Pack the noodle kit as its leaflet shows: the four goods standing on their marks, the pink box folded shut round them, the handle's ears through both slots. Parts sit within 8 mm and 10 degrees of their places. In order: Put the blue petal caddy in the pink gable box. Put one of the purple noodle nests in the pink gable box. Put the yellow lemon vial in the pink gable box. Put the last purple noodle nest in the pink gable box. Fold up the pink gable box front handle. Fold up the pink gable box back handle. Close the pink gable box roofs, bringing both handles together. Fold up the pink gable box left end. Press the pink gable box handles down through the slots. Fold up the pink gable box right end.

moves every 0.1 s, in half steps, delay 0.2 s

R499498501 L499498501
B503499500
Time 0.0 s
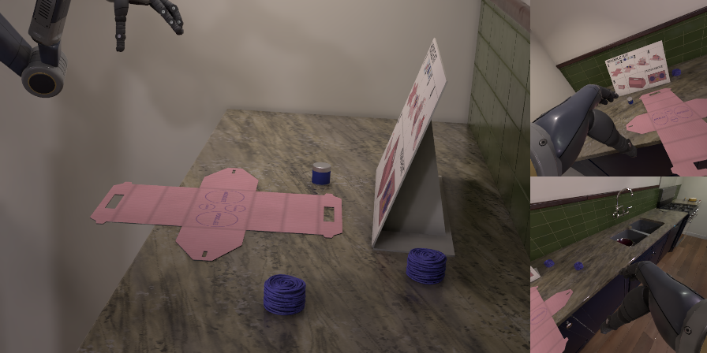C519 R394565553559579518532497405096t515488623i521606624m504606625r487607622l472604602e320569516 L445572669533588466406533494096t515512623i521394624m504394625r487393622l472396602e381601721

B509497500
B518493499
B527490499
L504504496 B536487499
B543484498
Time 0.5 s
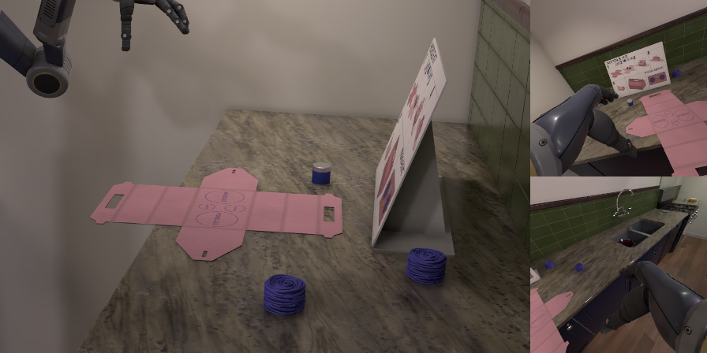C519 R398564551559579518532497405096t515488623i521606624m504606625r487607622l472604602e324569514 L450571667533588466406533494096t515512623i521394624m504394625r487393622l472396602e385601719

R501502499 B548482498
B552481498
B554480498
B555480498
B555480498
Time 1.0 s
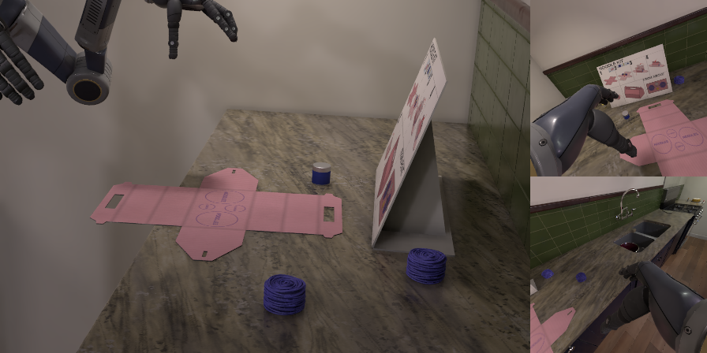C519 R426565537559579518531498405096t515488623i521606624m504606625r487607622l472604602e351569500 L479572652533588466406533495096t515512623i521394624m504394625r487393622l472396602e414601704

B553481498
B549482498
B544484498
B537487499
B529490499
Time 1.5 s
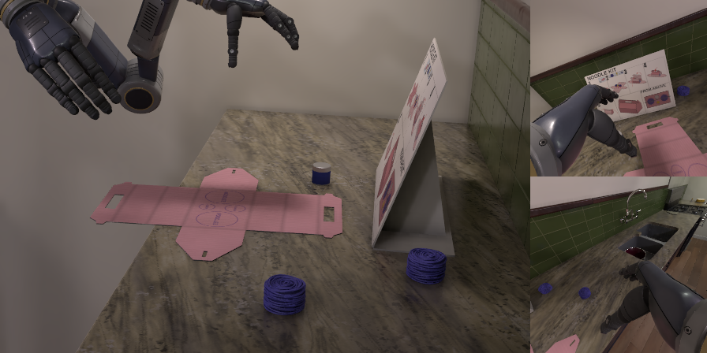C519 R451565524559579517531498405096t515488623i521606624m504606625r487607622l472604602e373569490 L504572639532588466406533495096t515512623i521394624m504394625r487393622l472396602e437601693

B521492499
B512495499
hold
hold
hold
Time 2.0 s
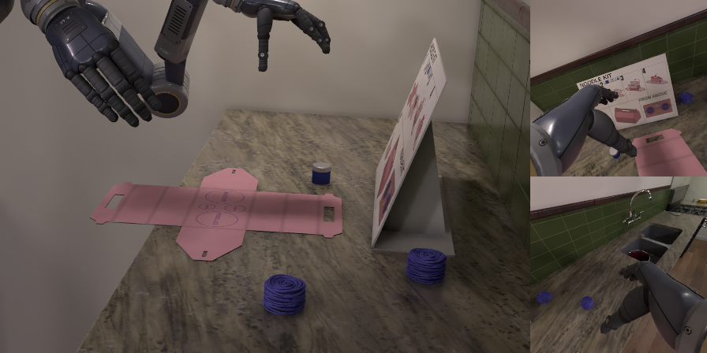C519 R462565518559579517530498405096t515488623i521606624m504606625r487607622l472604602e386569483 L515572633532588466406533496096t515512623i521394624m504394625r487393622l472396602e452601686

hold
hold
R503500500
hold
hold
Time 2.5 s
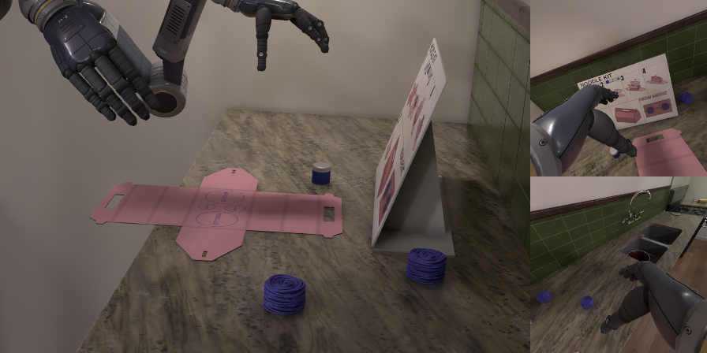C519 R462565518559579517531498405096t515488623i521606624m504606625r487607622l472604602e386569483 L515572633532588466406533496096t515512623i521394624m504394625r487393622l472396602e451601686

hold
L497498503
R506502503500498500500t500502500i500499500r500497500l500498501 L500506506t500494501i500506501m500507500r500507500l500505503
R524512507497494500500t500509502i500495501m500497500e506494500 L504524518497496500500t500489501i500512501m500512500r500512500l500509505
R544524513496492499500t500504501i500497501m500496500e513496499 L507546535494492500500t500492501i500512501m500512500r500512500
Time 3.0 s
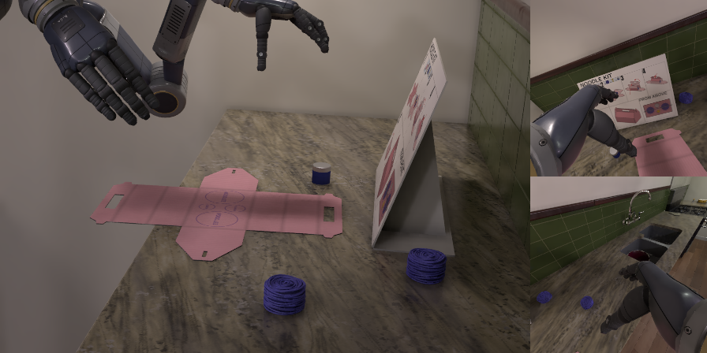C519 R461565519559579517531497405096t515488623i521606624m504606625r487607622l472604602e386569483 L515572634532588466406533496096t515512623i521395624m504394625r487393622l472396602e451601686

R562534520494488497500t500500501m500497500e531510503 L510564550494490500500t500494500i500505500m500505500r500505500l500504502
R575542525493484499500i500501500e541518505 L514576559492488500500t500498500r500504500l501503501
R585546526492482497500e542518506 L517584562492488500500t500489501i500504500m500502500
R588548526492482497500e547518507 L515586564492488500500t500498500i500501500m500501500
R588548526492482497500e549520510 L514586562492486500500t500490501i500505501m500503500
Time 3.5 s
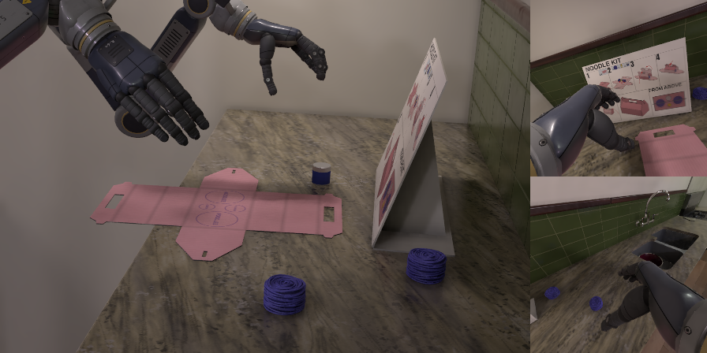C519 R480575524558579520543492410096t515491624i521603625m504603625r487604622l472602603e394571484 L519590647535586463406532485078t515499625i521407626m504406625r488407622l473406607e432616685

R586548525492482497500e549518513 L514584562492486500500t500502499i500499500l500501500
R586548525492482497500e548518514 L512578558493488501500m500501500
R588548526492482497500e549516516 L511568551494490500500t500505499l500499500
R588548526492480497500e549514519 L508550540496492499500l500499500
R589548525492480497500e551512520 L503532525497494500500
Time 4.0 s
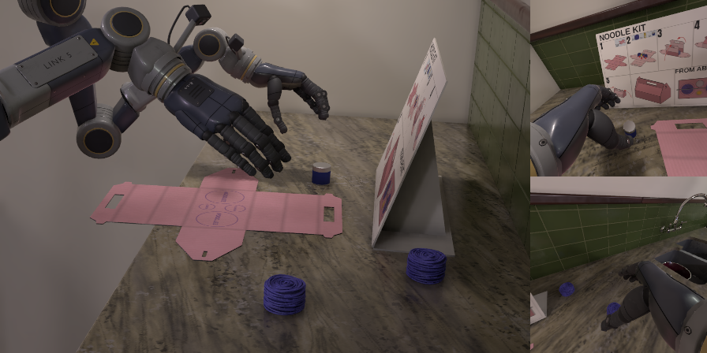C519 R502587530555580523556485419096t515491624i521603625m504603625r487604622l472602603e405575486 L523610661538584461408530473073t515497624i521408626m504408625r488408622l473407607e418623680

R589548525492482497500e554512523 L500514511
R588546526492482497500e555512527
R588546526492482497500e554510529
R588548526492482497500e556504531
R588548523493482496500e558502536
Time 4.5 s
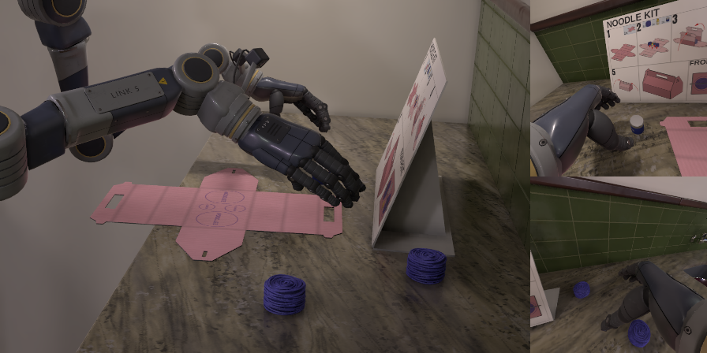C519 R527601537551582526570478432096t515491624i521603625m504603625r487604622l472602603e419578492 L524617666540583461409529469075t515498624i521408626m504408625r488408622l473406607e414625677

R585544523493484496500e558500539
R578542522492484497500
R566534519494486497500
R549524513497490497500
R531514509497494497500
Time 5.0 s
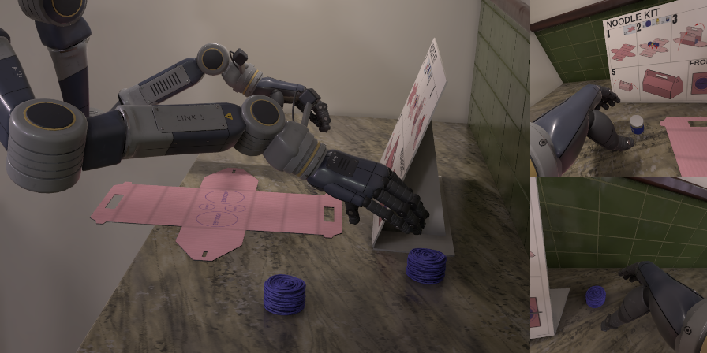C519 R550614543548583529580472446096t515491624i521603625m504603625r487604622l472602603e434577501 L524617666540583461409529469075t515498624i521408626m504408625r488408622l473406607e414625677

R513504504
hold
hold
hold
hold
hold
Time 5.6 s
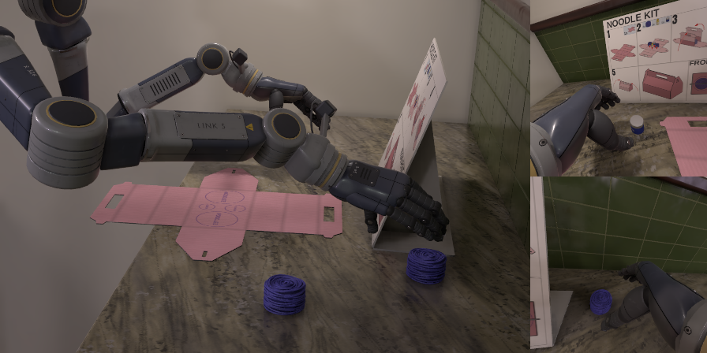C519 R556617545548583529581471450096t515491624i521603625m504603625r487604622l472602603e440578506 L524617666540583461409529469075t515498624i521408626m504408625r488408622l473406607e414625677

L497498500
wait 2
L504512493t500496500i500502500m500502500r500503500l500505502
L513526485t500494500i500504500m500505500r500505500l500510502
L519538479t500494500r500505500l500508501
L521546476t500494500i500504500m500505500r500505500
L521546476t500495500i500504500m500505500r500505500l500503500
L519542479t500495500i500504500m500505500r500505500l500505500
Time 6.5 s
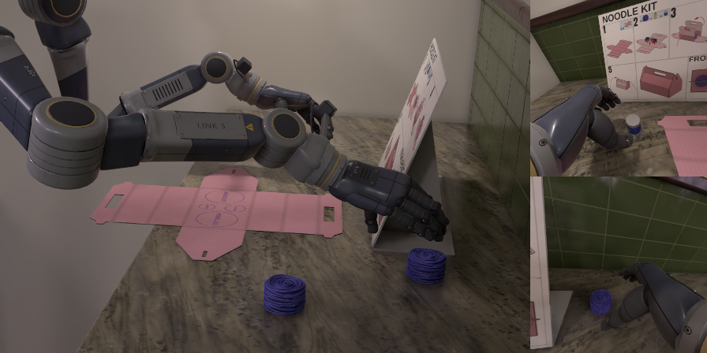C519 R556617545548583529581471450096t515491624i521603625m504603625r487604622l472602603e440578506 L527622663540583461409529469067t515493624i521411626m504412625r488412622l473415610e413625676

R496498501 L514534483t500495500i500504500m500505500r500505500l500506500
L510526487t500496500i500504500m500505500r500505500l500504500
L504512493t500496500i500504500m500505500r500505500l500505500
Lt500496500i500505500m500505500r500505500l500505500
L499498501t500496500i500505500m500505500r500505500l500505500
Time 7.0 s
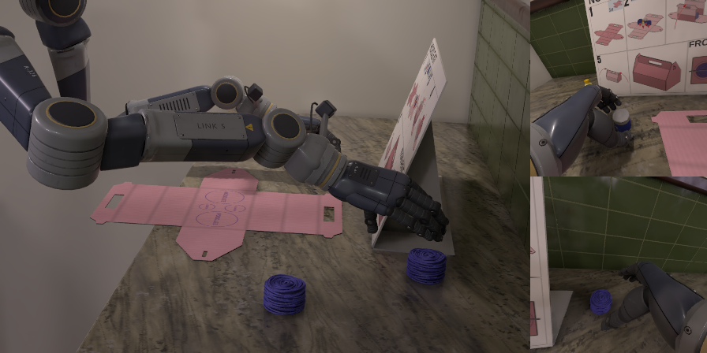C519 R556617545548583529581471450096t515491624i521603625m504603625r487604622l472602603e439578506 L532633657540583461409529469052t515486624i521418626m504420625r488420622l473422609e414625674

Lt500496500i500505500m500505500r500505500l500505500
Lt500497500i500505500m500505500r500505500l500505500
Lt500496500i500505500m500505500r500505500l500505500
Li500506500m500505500r500505500l500505500
Lt500496500i500506500m500505500r500505500l500505500
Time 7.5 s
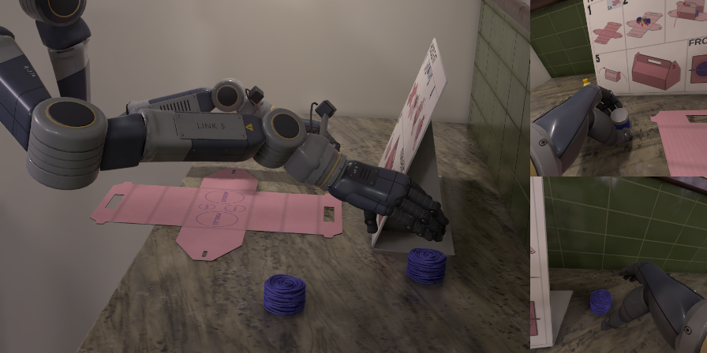C519 R556617545548583529581471450096t515491624i521603625m504603625r487604622l472602603e439578506 L532633657540583461409529469040t515481624i521424626m504427625r488427622l473429609e414625674

Lt499500500i500506500m500505500r500505500l500505500
Lt500498500i500502500m500501500r500504500l501500500
Lt500492499i500503499m500501499l500498500
Lt501485497i500505498m500501499
L497496500t501484497i500507498m500503499
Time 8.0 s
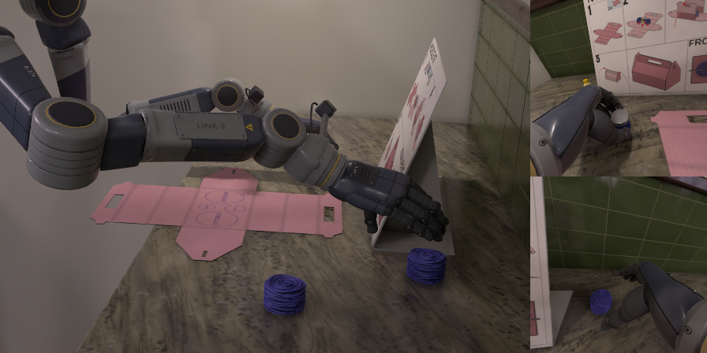C519 R556617545548583529581471450096t515491624i521603625m504603625r487604622l472602603e439578506 L532633657540583461409529469034t515480624i521430626m504432626r488435622l473436609e414625674

L497476500t501485497i500509498m500505499r500502500l500502500
L494452497m500506498
L476442481500508500500t501491499i499507499m500505499
L455446463500518500500t501491498
R497498500 L438466446500526500500t501489498
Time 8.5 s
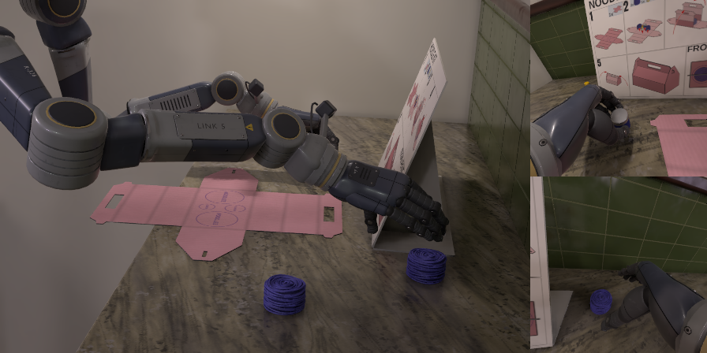C519 R556617545548583529581471450096t515491624i521603625m504603625r487604622l472602603e439578506 L532628657540583461409529469031t515477624i522430625m504431626r488437622l472435609e415625675

L427484434499532499500t501487497i500507499
L421494429499534499500t501486496i500508498
L423494430500534500500t501485496m500505498
L423496430500534500500
L423496430499532501500
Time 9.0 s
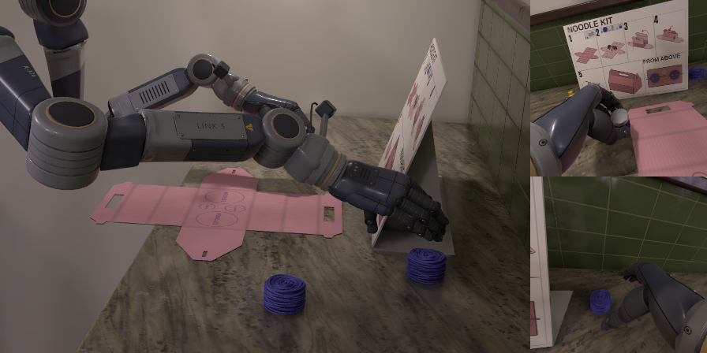C519 R556617545548583529581471450096t515491624i521603625m504603625r487604622l472602603e439578506 L515620642530583452405530492031t515477624i521430626m504432626r488438622l473436609e408627671

L427496434499530501500
L435496440500528500500
L449496454500522500500t501488498i500507499m501504499
L465496470500516500500t500489498
L482498487t500490498i500506499
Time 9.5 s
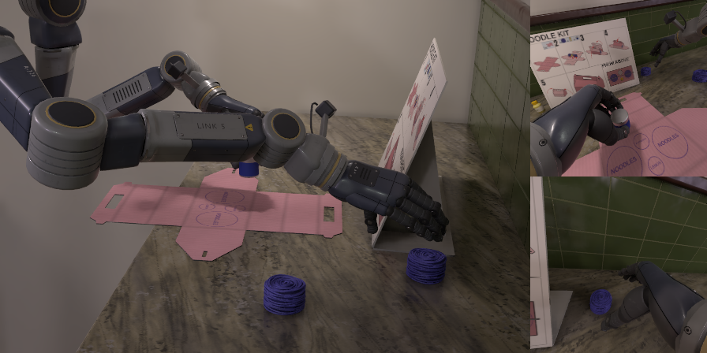C519 R556617545548583529581471450096t515491624i521603625m504603625r487604622l472602603e440578506 L495619623515583446407530519031t515477624i521430625m504432625r488438622l473436609e398628663

L494500497m500504499
hold
hold
L499518499
L499538493
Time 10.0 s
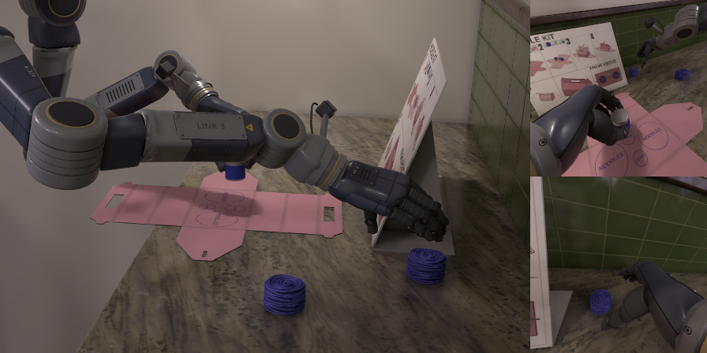C519 R556617545548583529581471450096t515491624i521603625m504603625r487604622l472602603e440578506 L490618619511583445408530526031t515477624i522430626m504432626r488438622l473436609e397627662

L499548493
L499548496
L499540499
L499530499
L499516501t502489498i499506499
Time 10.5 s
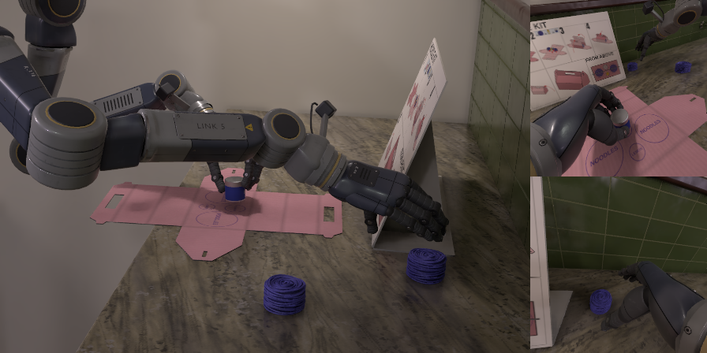C519 R556617545548583529581471450096t515491624i521603625m504603625r487604622l472602603e440578506 L490629617511583445408530526031t515477624i522430626m504432626r488438622l473436609e391627657

hold
hold
hold
R506512506t500506500i500494500m500495500r500495500l500499501 Lt500495499i500503499m500502499
R514528511e518506521 Lt499500500i500501500m500501500
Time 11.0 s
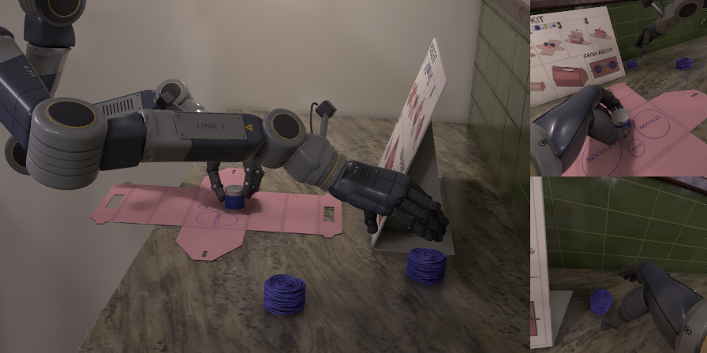C519 R556617545548583529581471450096t515491624i521603625m504603625r487604622l472602603e440578506 L491632617511583445408530526031t516477624i521430626m504432626r488438622l473436609e389627656

R523540517t500505500i500495500m500495500r500495500 Lt500502500i500499500m500498500r500498500l500498500
R527544516t500505500i500495500m500495500r500495500l500497501 L499496501t500503500i500497500m500497500r500497500l500497500
R525546517t500506500i500495500m500495500r500495500l500497502 L497478506t500504500i500496500m500496500r500495500l500495500
R523542517i500495500m500495500r500495500 L496456513t500507500i500492500m500491500r500490500l500489500
R517532514t500506500i500495500m500495500r500495500l500501500 L498436521t500514500i500486500m500485500r500484501l499479500
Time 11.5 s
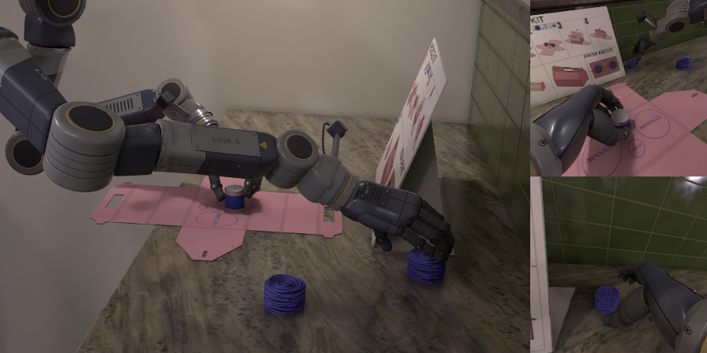C519 R562627548548583529581471450081t515499624i521594625m504596625r488596622l472600605e444581512 L491632617511583445408530526036t516480624i521428626m504430626r488435622l472433609e389627656

R513524510t500506500i500495500m500495500r500495500l500499500 L507426530499496501500m500486500r500486501l500483500
R506512506i500495500m500495500r500495500l501498501 L527442547499490501500t499508500i500492499r500487500l501490500
Rt500505500i500495500m500495500r500495500 L548466563500484500500r500491499e556498551
Rt500505500i500495500m500495500r500495500l500497501 L562484571500480500500l500497499e549494550
Ri500495500m500495500r500495500l500497501 L567494577500478500500
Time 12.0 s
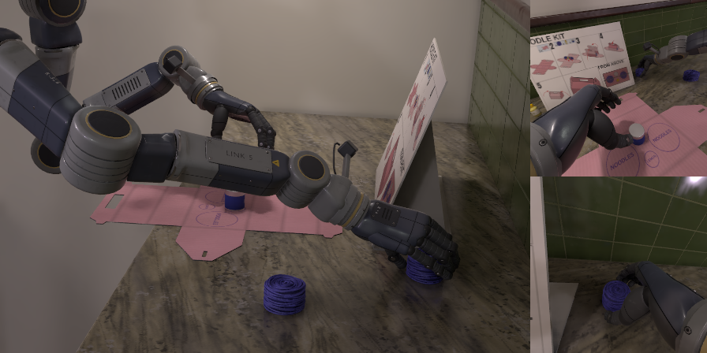C519 R566634550548583529581471450065t515507624i521587625m504588625r488589622l472598606e447584520 L495616626514583445407529521066t515494624i521413626m504413626r488416622l472412610e399628664

Rt500504500i500499500m500495500r500495500l500498501 L569498575500478500500
Rt500499500m500495500r500495500l500494502 L569500575500476500500
Rm500495500r500495500l500488502 L569500575501476499500
Rt500502500i500499500m499500500r500496500l500487502 L567500574501476499500
Rt500509500i500496500m500500499l500491500 L569498573499476499500
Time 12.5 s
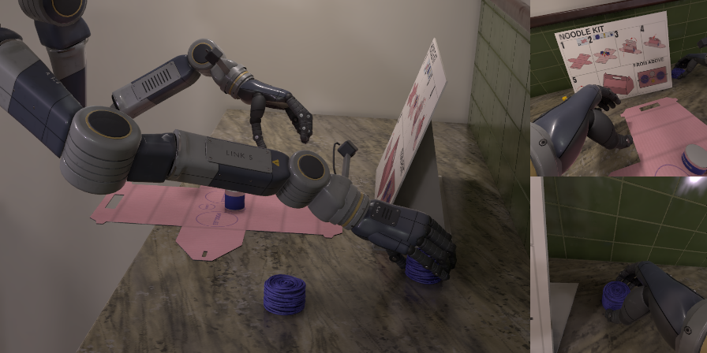C519 R566634550548583529581471450058t515510624i521584625m504581625r488581622l472591608e447584520 L515615647524583449404529501067t515494624i521412625m504413626r488412622l473413610e412625675

Rt500515499i500493500m500499500l500496500 L570498574499476499500
Rt500515499i500492500m501497500 L570498574501476499500e542476534
Rt500514498i500491499m500494499r500499500l500499500 L567500574501476499500
Ri500490499r500498500l500498500 L567500574501478499500
Rt501514498 L569498573501478499500
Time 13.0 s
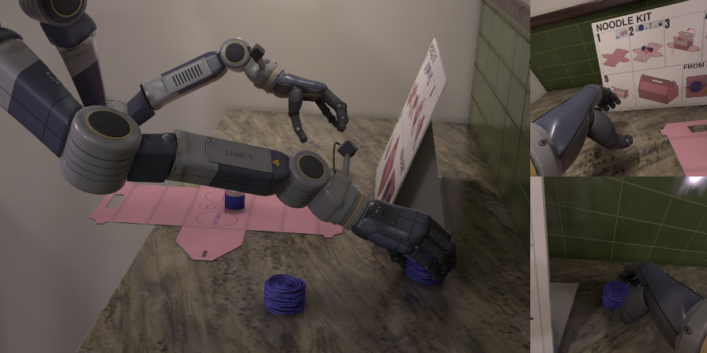C519 R566634550548583529581471450055t515513624i521584626m504582625r488578622l472580609e447584520 L537615670536583457407529478067t515494624i521412625m504413626r488412621l473413610e425619686

L569498573500476500500
L567500571500476500500
L563500567501478499500
L556498557501480499500
L542498546501484499500
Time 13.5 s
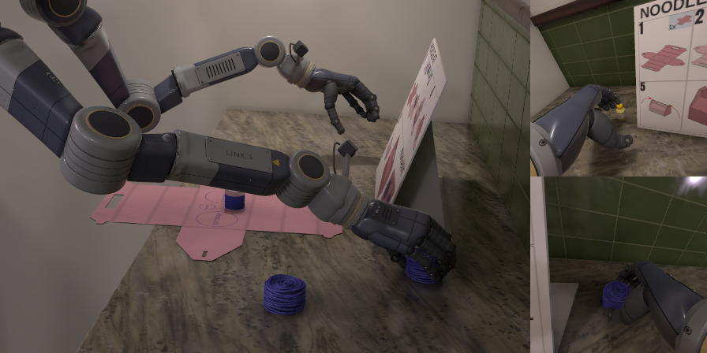C519 R566634550548583529581471450055t515512624i521583625m504581625r488576622l472578609e447584520 L555615688543583464413528461067t515494624i521412625m504413626r488412621l473413610e436612690

L528500531501490499500
L513500516501494499500
hold
L497498497
L497498497500500500500
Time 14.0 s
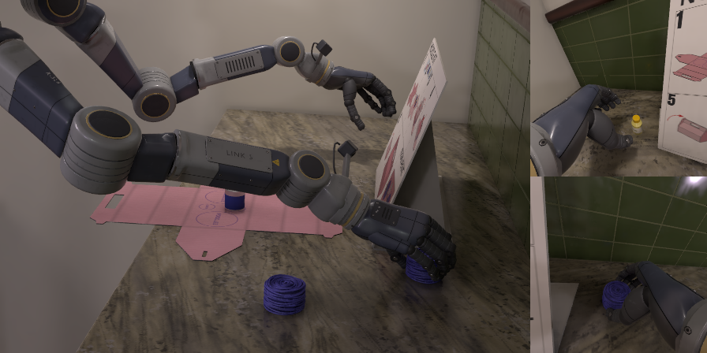C519 R566634550548583529581471450055t515512624i521583625m504581625r488576622l472578609e447584520 L564615698547583469417529452067t515494624i521412625m504413626r488412621l473413610e443605692

R497496500
R497478500
R494456500e504474484
R479444510500494500500
R455446522500488500500
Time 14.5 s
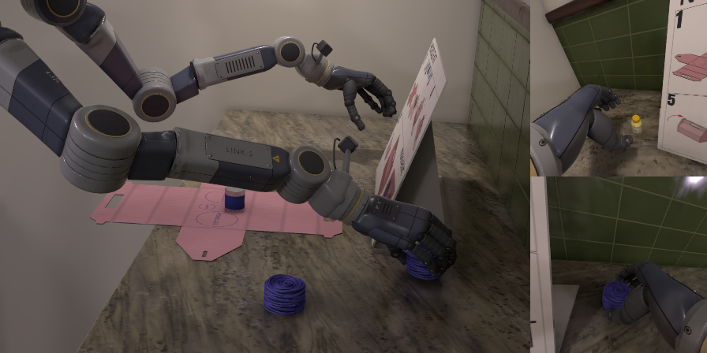C519 R566631551548583529581471450055t515512624i521583625m504581625r488576622l472578609e447583519 L564616698547583469417529452067t515494624i521412625m504413626r488412621l473413610e443606692

R432464536500482500500
R419482546500476500500e462498456
R415494550500474500500e462498459
R412498550501474501500
R411500552501474501500
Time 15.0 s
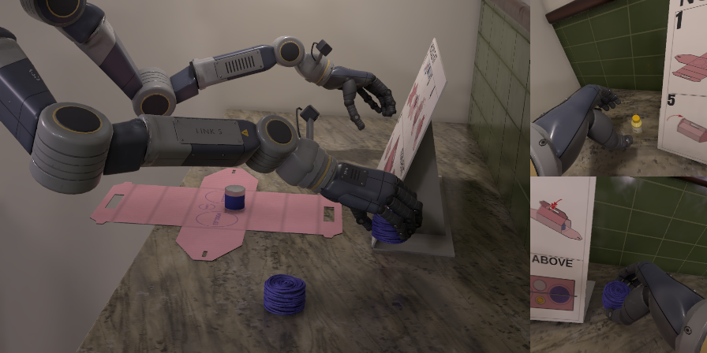C519 R550621560544583536588470463055t515512624i521583625m504581625r488576622l472578609e440580508 L564615698547583469417529452067t515494624i521412625m504413626r488412621l473413610e443606692

R412498553500472500500e468496473
R413496552500472500500e472490474
R413498552501474501500e475490477
R412498553501474501500
R413496552499474501500
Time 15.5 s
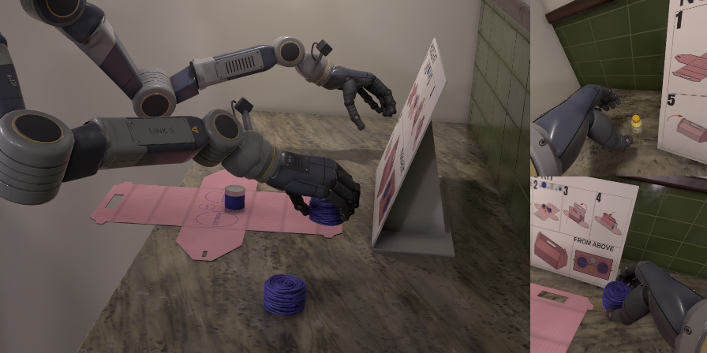C519 R526620574534583545594470485055t515512624i521583625m504581625r488576622l472578609e429581499 L564615698547583469417529452067t515494624i521412625m504413626r488412621l473413610e444606692

R413498552499474501500
R413498552500474500500e487486487
R413496552501474501500e490484487
R415496550501474501500e494488491
R422496546500476500500t502515499i498491500m501495500
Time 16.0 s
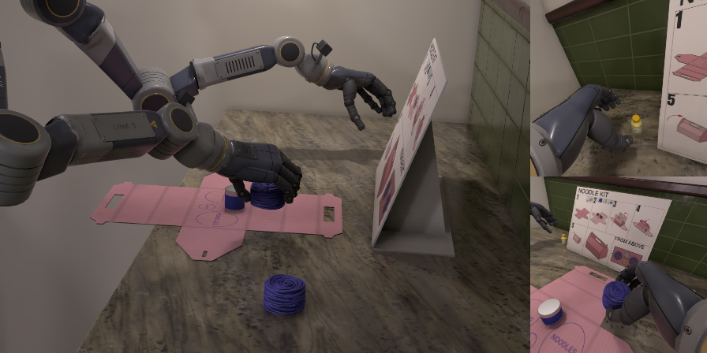C519 R502620589522583551595470508055t515512624i521583625m504581625r488576622l472578609e423580495 L564615698547583469417529452067t515494624i521412625m504413626r488412621l473413610e444606692

R432498542500480500500
R447498532501484501500
R462498521500488500500
R480498508500494500500
hold
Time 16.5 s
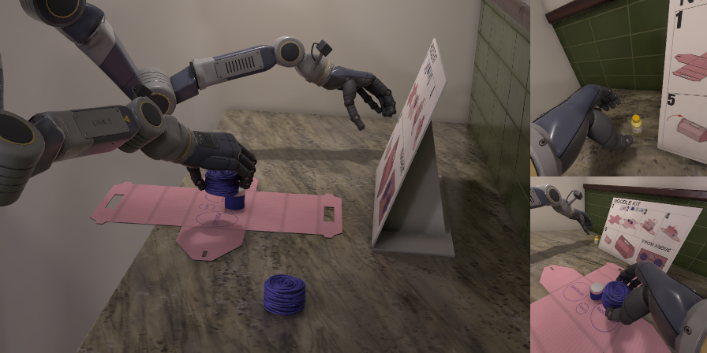C519 R484619600511583555592471525055t516512625i520583626m504581626r488576622l472578609e421579493 L564615698547583469417529452067t515494624i521412625m504413626r488412621l473413610e444606692

R497500500
hold
R497502500
R499518504t500515498i500491499
R499536507
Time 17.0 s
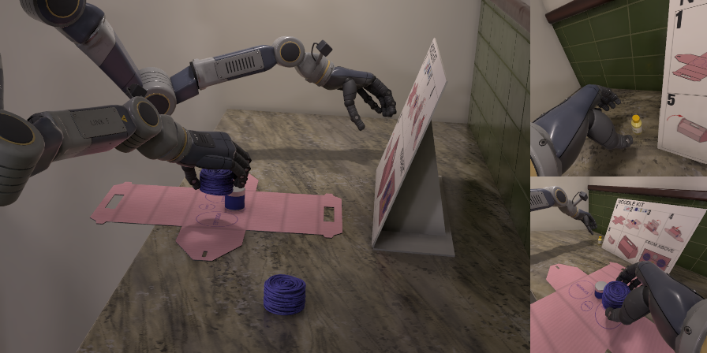C519 R483620601510583555592471527055t516512625i520583626m504581626r488576622l472578609e421579493 L564615698547583469417529452067t515494624i521412625m504413626r488412621l473413610e444606692

R497544508
R497546506
R499540501
R497530500
R497516500
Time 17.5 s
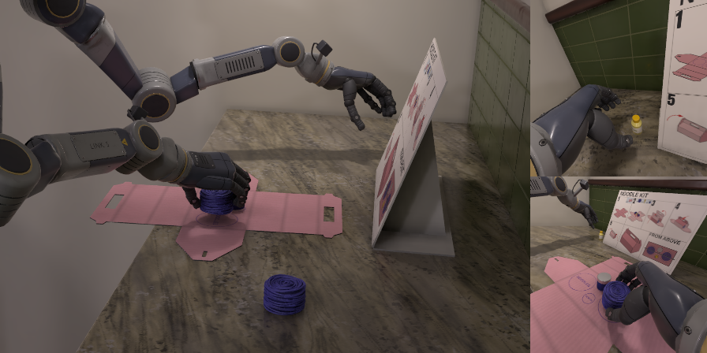C519 R483630602510583555592471527055t516512624i521583625m504581626r488576622l472578609e418588496 L564615698547583469417529452067t515494624i521412625m504413626r488412621l473413610e444606692

hold
R499500499
hold
hold
hold
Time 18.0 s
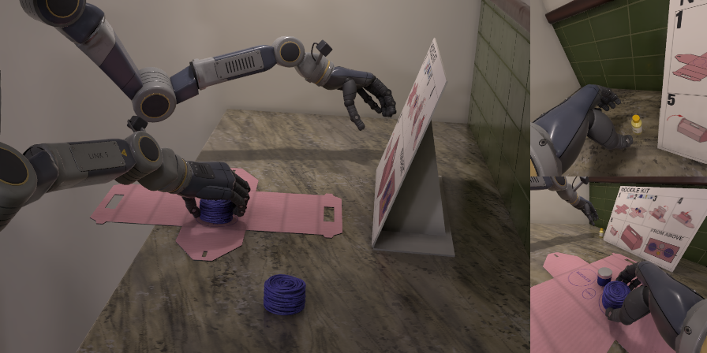C519 R483633602510583555592471527055t516512624i521583625m504581626r488576622l472578609e417591497 L564615698547583469417529452067t515494624i521412625m504413626r488412621l473413610e444606692

Rt500507500i500496500m500497500 L506512494t500495500i500506500m500505499r500505500l499501499
Rt501500500i500499500m500499500 L514530492l499501499
Rt500498500i500502500m500502500r500502500l500502500 L521540485t500495500i500506500m500505500r500505500l499500499e511490494
Rt500498500i500503500m500503500r500503500l500503500 L523540483500500500500t500496500i500505500m500505500r500505500l500498498e514490494
Rt500497500i500504500m500504500r500505500l500505500e496508504 L514526489t500496500i500505500m500505500r500505500l500497498
Rt500492500i500507500m500508500r500512500l500510500e483524508 Lt500496500i500505500m500505500r500505500l499494498
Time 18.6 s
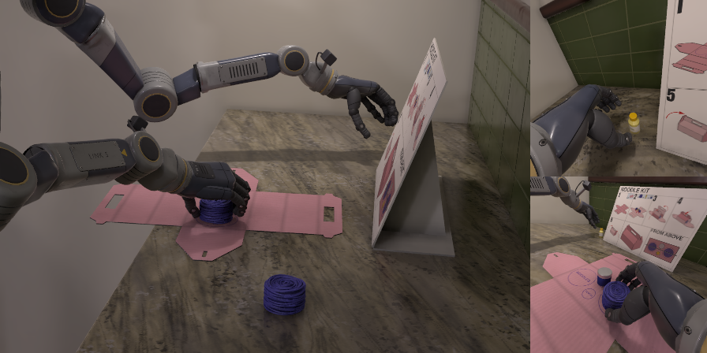C519 R483633602510583555592471527057t516510625i521584625m504582626r488576622l472578609e417591498 L567621696547583469417529452057t515490624i521418625m504418625r488417621l473417611e445605691

Rt499489500i500510500m500511500r500516500l500515497e473538515 Lt500496500i500505500m500505500r500505500l499492498
Ri500507500l500512497e469542520 Lt500496500i500504500m500505500r500505500
Re467542524 Lt500496500i500504500m500505500r500505500
Re466544528 Lt500496500i500504500m500505500r500505500
Rt499497500r500501500l501500500e464546532 Lt500496500i500504500m500505500r500505500
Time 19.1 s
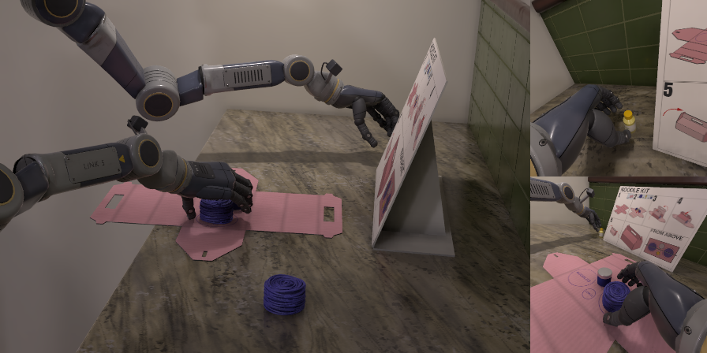C519 R483633602510583555592471527079t516500625i521595626m504594626r488594622l472595607e409600502 L569625695547583469417529452043t515484624i521426625m504426625r488425622l473411609e446604690

Rt499497499e464546538 Lt500496500i500504500m500505500r500505500
Re462546544 Lt500496500i500504500m500505500r500505500
Rt498497499e460546551 Lt500496500i500504500m500505500r500505500
Rl499500500e461546558 Lt500496500i500504500m500505500r500505500
Re463544562 Lt500496500i500504500m500505500r500505500
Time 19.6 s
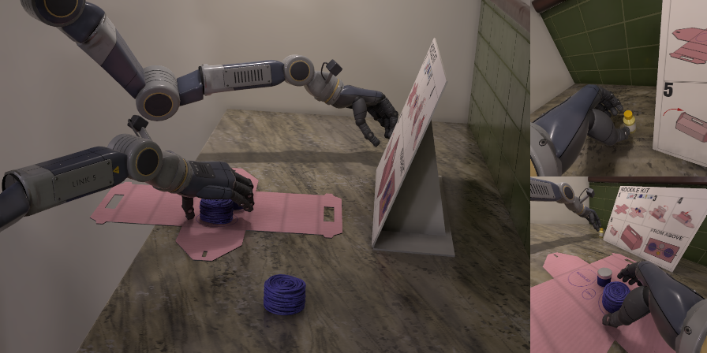C519 R483633602510583555592471527080t516499625i521595626m504595626r488595622l473596606e401610510 L569625695547583469417529452032t515479625i521431625m504433625r488432622l473410609e446604690

Re466540568 Lt500496500i500504500m500505500r500505500
Re467536575 Lt500495500i500504500m500505500r500505500
Rl501500500e468532579 Lt500495500i500504500m500505500r500505500
Re473526583 Lt500495500i500504500m500505500r500505500
R497490497e483518571 L503508494t500496500i500504500m500505500r500505500
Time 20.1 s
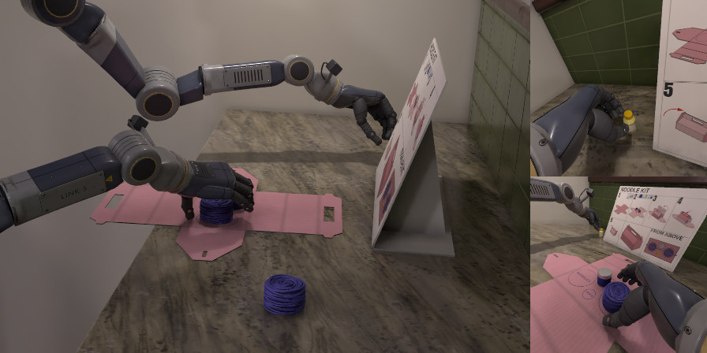C519 R483633602510583555592471527081t515499624i521595626m504595626r488595622l472596606e390622527 L569625695547583469417529452019t515473625i521438625m504441625r488439622l472410609e446604690

R497470491t498497499 L513526487t499495500i500505500m500505500r500505500
R494448483t499500500 L516534485t499495500i499500500m500505500r500505500
R493432476t501502501 L516528487t500495500i500498500m500503500
R490430462499504499500t501502501 L507518490t500495500
R488438442497508500500 L501506496t500495500
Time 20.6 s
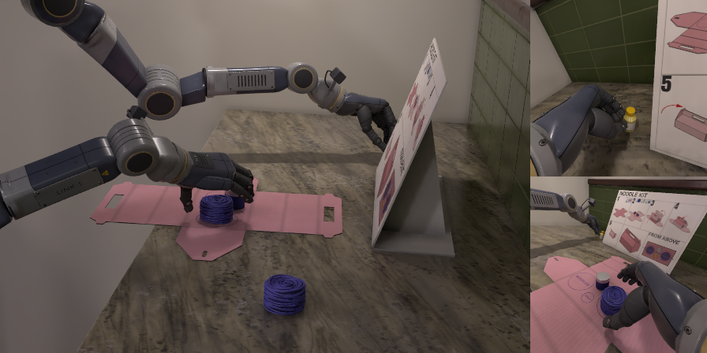C519 R482625600510583555592471527083t514497624i521595626m504595626r488595622l473596607e389626540 L572630693547583469417529452004t515465625i521443625m504449625r488448622l472410609e449603688

R486454421496510499500 Lt500495500
R484468409496512499500 Lt500498499i500502500
R484478404496514499500e475498494 Lt501494498i500505499m500502499
R484480404494514497500e476496487 Lt501490496i500507498m500503498
R485480402494514497500 Lt501487495i500507498m500504498
